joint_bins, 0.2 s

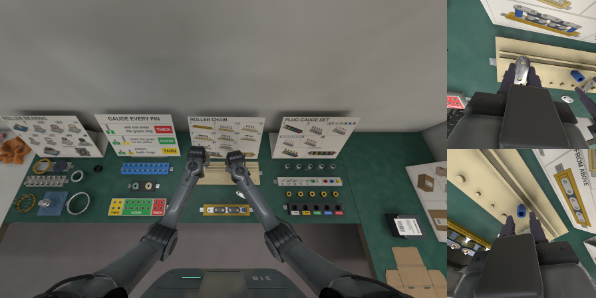R joints 7 -5 -27 76 15 -84 -48, 428 -53 78, 0 0 -100, 87 -50 0, 34. L joints 6 -3 -18 78 13 -85 3, 451 121 85, 0 0 -100, -3 -100 0, 28. Torso joints 643. Base. Head 0 69. Camera 216 0 950, 36 0 -93, 0 -100 0

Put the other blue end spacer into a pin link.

128 127 129 126 128 130 128 91 128 128 128 128 128 128 128 0 128 128 128 128 128 128
